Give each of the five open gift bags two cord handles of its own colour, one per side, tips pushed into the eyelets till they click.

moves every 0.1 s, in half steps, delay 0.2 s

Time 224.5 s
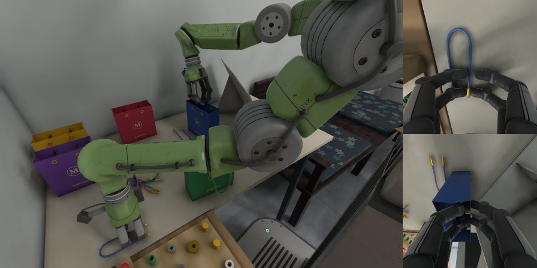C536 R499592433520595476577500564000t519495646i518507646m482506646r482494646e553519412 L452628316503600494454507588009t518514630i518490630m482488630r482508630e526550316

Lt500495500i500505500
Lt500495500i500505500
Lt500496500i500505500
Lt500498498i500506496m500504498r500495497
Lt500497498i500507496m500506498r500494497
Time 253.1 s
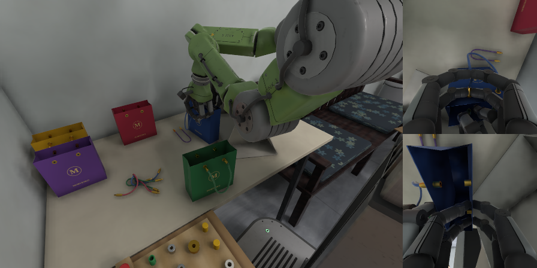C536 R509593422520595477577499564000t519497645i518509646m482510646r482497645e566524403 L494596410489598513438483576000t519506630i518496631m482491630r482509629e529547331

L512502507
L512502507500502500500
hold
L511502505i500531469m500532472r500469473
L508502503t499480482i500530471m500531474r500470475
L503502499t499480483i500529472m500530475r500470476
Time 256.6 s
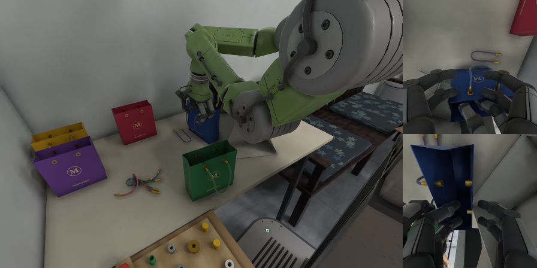C536 R508592421519595476577500564031t518475647i518523647m482523646r482477646e565524403 L493593407489598514437483576043t518530630i518470631m482470630r482529630e529547329

R495434492504534500500t501501500 L439544417493466493500
R491448492504556500500t500501500 L439550417493464493500
R488472490506574502500 L439550417494464494500
R489486488507582500500 L439550417494464494500
R488488485507584500500 L439552417494464494500
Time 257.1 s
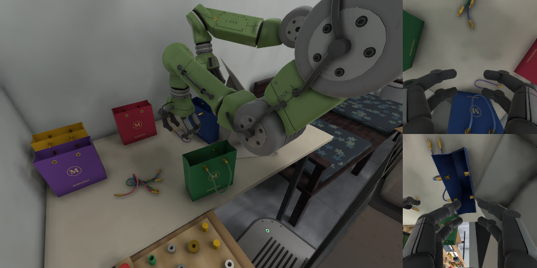C536 R507578420512596475590500543030t519477646i518523647m482523646r482477646e568521402 L478601387493600506418491557043t518530630i518470631m482470630r482530630e530548323

R486490484507584497500 L442554420494466494500
R485492486507584497500 L447556426495470492500
R487496487505584496500 L464550451498480496500
R490500486502586497500 L483540478498490499500
R491502487501586498500 L496520495499496502500
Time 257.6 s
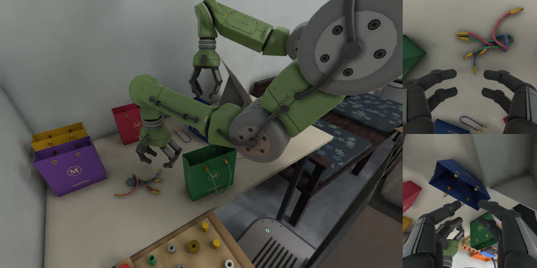C536 R502575417495598479595499468029t518477646i518523647m482523646r482477646e574530398 L462615365500600500404500528043t518530630i518470631m482470630r482530630e526550322

R493506489501586498500 L501504498
R494508487500584500500
R496510488501584503500
R499512490500586504500
R500512493500586504500
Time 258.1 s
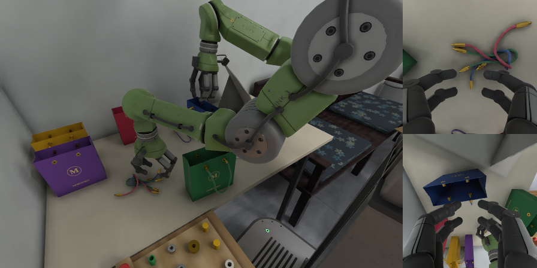C536 R499577414484598490544498410029t518477646i518523647m482523646r482477646e578538394 L460621362500600500403500524043t518530630i518470631m482470630r482530630e525551322

R503512492501586506500
R504510493505584508500
R506510494506584509500
R506510494506582509500
R505508496505568508500
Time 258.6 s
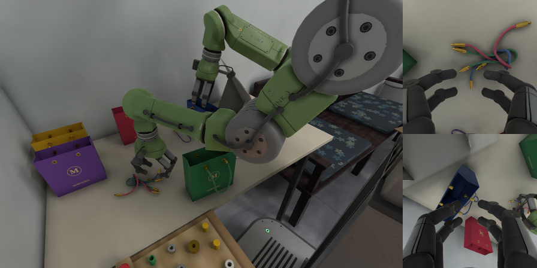C536 R498580412478597507468500405029t518477646i518523647m482523646r482477646e583544389 L460621362500600500403500524043t518530630i518470631m482470630r482530630e525551322

R504504498506552506500
R503502499503530502500
hold
R504498500500500500500
R504498500
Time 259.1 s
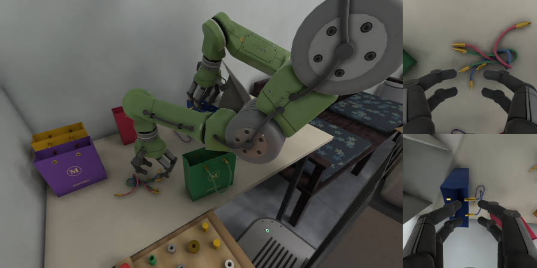C536 R499582412481595524423501436029t518477646i518523647m482523646r482477646e584546386 L460621362500600500403500524043t518530630i518470631m482470630r482530630e525551322

hold
hold
R504504500t500505500i500495500m500496500r500505500 L490496494500482500500
R505512503499502502500 L478494486500460500500
R504522505t500505500i500495500m500496500 L465492478500440500500
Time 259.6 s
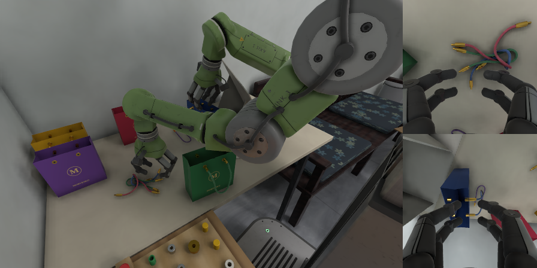C536 R499582412481595524423501436029t518477646i518523647m482523646r482477646e584546386 L460621362500600500403500524043t518530630i518470631m482470630r482530630e525551322

R504528505t500505500i500495500m500496500r500505500 L458492473500426500500
R505530503t500505500i500495500m500496500r500505500 L454492471500420500500
R503528499t500505500i500495500m500496500r500505500 L452490472499418502500
R503524499t500505500i500495500m500496500r500505500 L452488472499418502500
R503516499t500505500i500495500m500496500r500505500 L453488470499418502500
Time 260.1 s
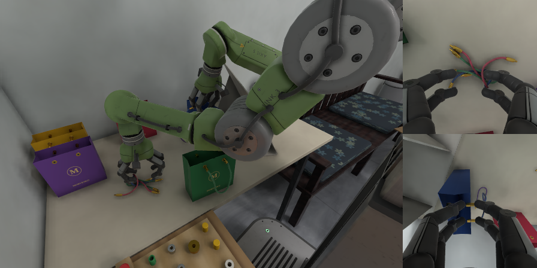C536 R500588413481595524422500437014t518485646i518516647m482517646r482484646e586547386 L450620357501600500405501468043t518530630i518470631m482470630r482530630e519550323

R504508500t500505500i500495500m500495500r500505500 L453490470500418500500
R503502499t500505500i500495500m500495500r500505500 L454492471500418500500
Rt500504500i500494500m500495500r500505500 L453494473499420502500
Rt500499500i500499500m500495500r500505500 L456500472499424502500
Rt500499500m500495500 L466510479499440502500
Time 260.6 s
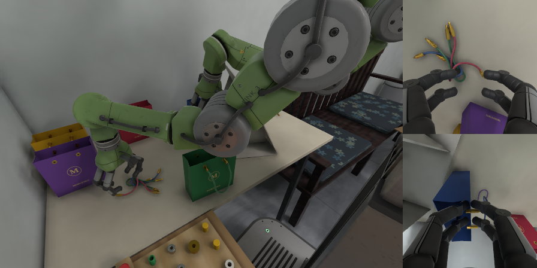C536 R500592413481595524422500437000t518493647i518509647m482511646r482491647e587548386 L436617349501600500454501411043t518530630i518470631m482470630r482530630e509548324

R503496499t500504498i500493497m500496498r500505498 L481522488500462500500
R502484501500496500500t500511496i500484493m500488494r500513493 L493516496500484500500
R498468503500486500500t500516492i500477488m500480489r500521488
R486452510500460500500t500517492i500476487m500478488r500523487 L504498500
R475444513500434500500
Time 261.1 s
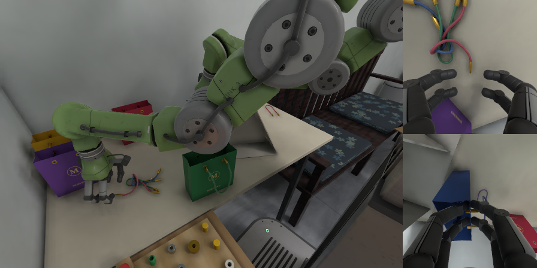C536 R499591413480595523423500436000t518493647i518507647m482508647r482494647e586548386 L428621344501600500498500400043t518530630i518470631m482470630r482530630e502546325

R469446516498420499500t500516492i500476487r500522488
R468452517498416499500
R470456521500414500500
R473460523500414500500
R481466526501414498500
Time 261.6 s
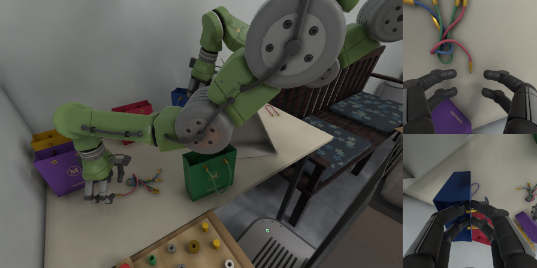C536 R492578416472596508471499404000t518495647i518507647m482507646r482495646e580544391 L429621344500600500498500400043t518530630i518470631m482470630r482530630e502546325

R487470527502414501500
R493476529502414501500
R498480529500414500500
R502488530500414500500
R505496529501414503500
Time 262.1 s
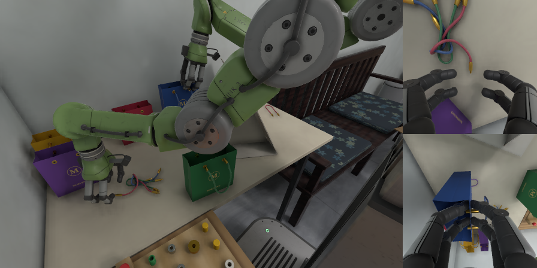C536 R487570423475596486548500412000t518495647i518507647m482507646r482495646e569534400 L429621344501600500498500400043t518530630i518470631m482470630r482530630e502546325

R512506526501414503500
R517516522500414500500
R520528517500414500500
R523538512499414502500
R528548508499414502500
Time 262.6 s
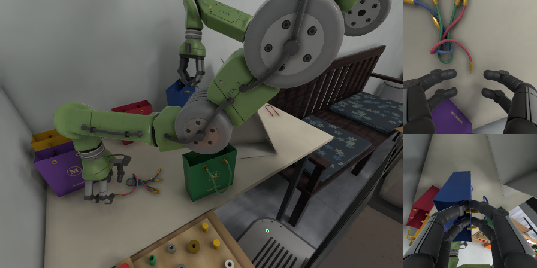C536 R489570430492595471596499473000t518495647i518507647m482507646r482495646e560523410 L429621344501600500498500400043t518530630i518470631m482470630r482530630e502546325

R530554505500416500500
R529562502500422500500
R525562502499432502500
R519550500499458502500
R510532499502482501500
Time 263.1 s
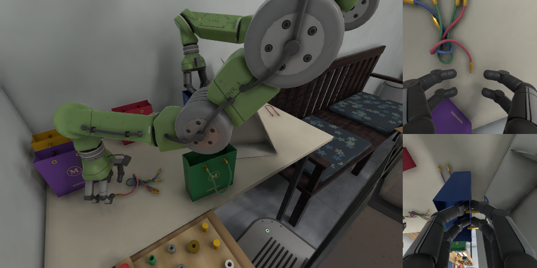C536 R496584432515595473588499548000t518495646i518507647m482507646r482495646e554517412 L429621344500600500498500400043t518530630i518470631m482470630r482530630e502546325

R504514500502496501500
Rt500516491i500475486m500479489r500521489
hold
hold
hold
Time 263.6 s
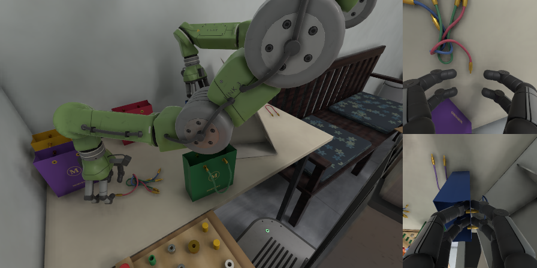C536 R498592432520595477576500565000t518495646i518507647m482507646r482495646e553518411 L429621344500600500498500400043t518530630i518470631m482470630r482530630e502546325

L501502498500498500500t500497500i500503500m500503500r500497500
L501508498t500495500i500505500m500505500r500495500
L498514499i500505500r500495500
L498518499501498503500t500497500i500505500m500505500r500495500
L498518499t500498500i500505500m500505500r500495500
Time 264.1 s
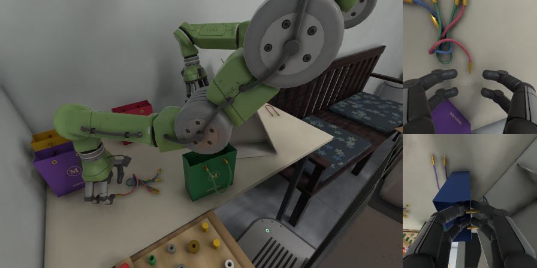C536 R498592432520595477576500564000t518495646i518507647m482507646r482495646e553518411 L428622344501600500499500400038t518527630i518473631m482473630r482527630e502546325

L503516499t500498500i500505500m500505500r500495500
L503512499t500497500i500505500m500505500r500495500
L503512499t500497500i500505500m500505500r500495500
L501508498t500497500i500505500m500505500r500495500
L500506500t500496500i500505500m500505500r500495500
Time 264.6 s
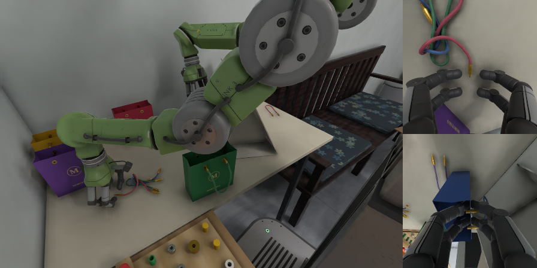C536 R498592432520595477577500564000t518495646i518507647m482507646r482495646e553518411 L428627344500600500500500400027t518523630i518480630m482480630r482520630e501547325

Lt500496500i500505500m500505500r500495500
Lt500496500i500505500m500505500r500495500
Lt500496500i500505500m500505500r500495500
Lt500496500i500505500m500505500r500495500
Lt500496500i500504500m500505500r500495500
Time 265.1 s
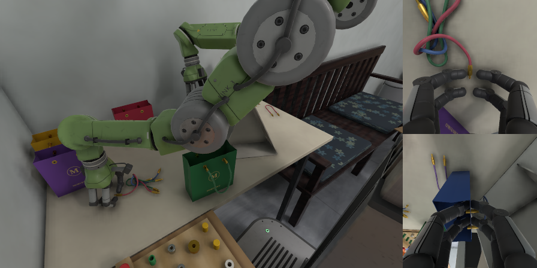C536 R498592432520595477576500564000t518495646i518507647m482507646r482495646e553518411 L427628344499600500500500400014t518517630i518487630m482487630r482513630e500546325

Lt500496500i500504500m500505500r500495500
Lt500496500i500504500m500504500r500496500
Lt500497498i500505497m500505497r500495497
Lt500491493i500515489m500515489r500485489
Lt500485488i500524480m500523480r500477480
